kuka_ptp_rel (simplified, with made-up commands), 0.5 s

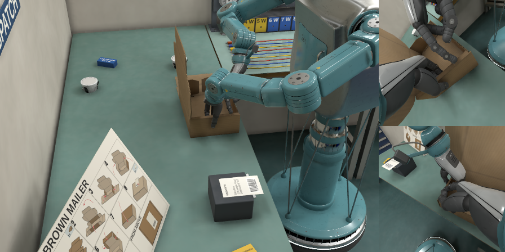R joints 62 32 -77 123 44 -66 101, 380 31 868, -34 59 -73, 93 7 -37, 0, tips 33 78 94, 30 110 121, 6 41 63. L joints 84 24 -96 82 92 -52 -41, 504 46 810, 9 16 -98, 6 98 17, 3, tips 16 -41 122, 22 -59 122, 5 -60 122. Torso joints 270. Base. Camera 915 1273 1753, -21 -78 -59, -96 27 -1

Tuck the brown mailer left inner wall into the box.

R: PTP_REL {A1 -2.45, A2 1.72, A3 -0.84, A4 -0.31, A5 -2.05, A6 2.44, A7 -1.06}
R: SET_index({index_x -1.0, index_y 0.1, index_z 0.5})
L: PTP_REL {A1 -0.02, A2 -0.07, A3 0.04, A4 -0.20, A5 0.12, A6 -0.05, A7 -0.17}
L: GRIP(0.0)
